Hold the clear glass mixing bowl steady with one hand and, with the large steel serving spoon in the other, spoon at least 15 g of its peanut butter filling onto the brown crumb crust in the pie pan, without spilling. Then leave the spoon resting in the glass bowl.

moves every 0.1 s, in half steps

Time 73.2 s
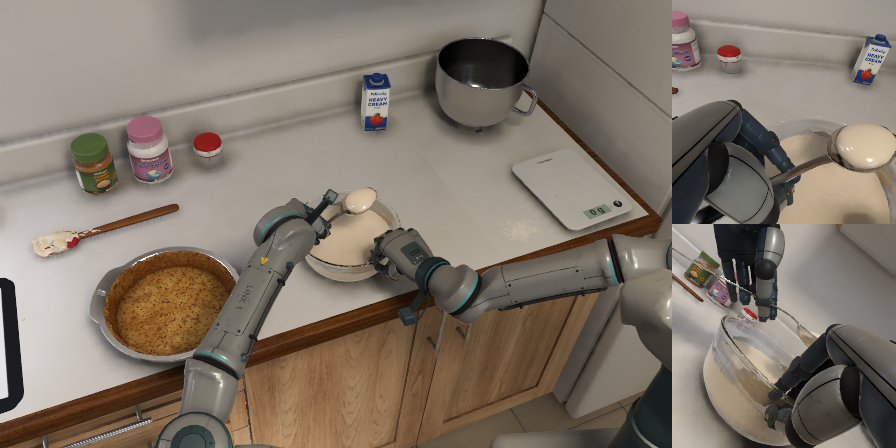C546 R526740456467582547453443567002t515537622i521554621m504553623r487557620l472559608e633681405 L504730464560573533558488419000t510459617i521455617m502469586r489469597l467388591e463709345

Lt509485493i499497502
Lt510485494i499496502
Lt509487494i499502499m503499507r500502498
Lt505487493i500507497m503498508
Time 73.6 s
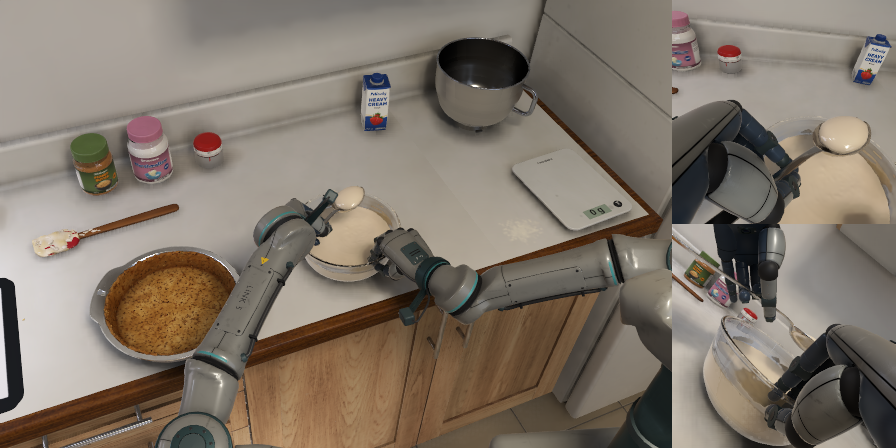C546 R526740456467582547453443567002t515537622i521554621m504553623r487557620l472559608e633681405 L504730464560573533558488419000t519457618i520446621m506470587r489471596l467388591e463709345

Lt501487493i500511495m502497508r500500499
hold
Lt496487493i500512495m497498506
Lt493486493i500509497m497496509
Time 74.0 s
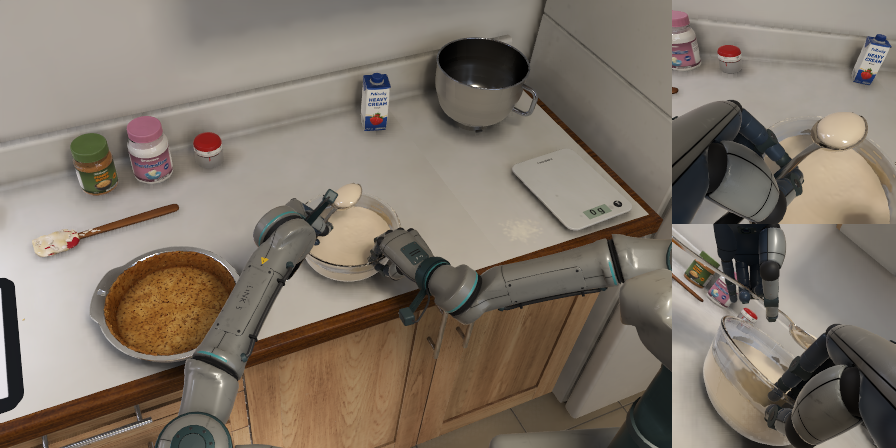C546 R526740456467582547453443567002t515537622i521554621m504553623r487557620l472559608e633681405 L504730464560573533558488419000t521457617i521446620m507471588r489471596l467388591e463709345

Lt490485492i500508497m497495510
Lt491485491i499511496m498494511
Lt492484491i499516493m499493512r500502497
Lt495484491m501492512r500503496
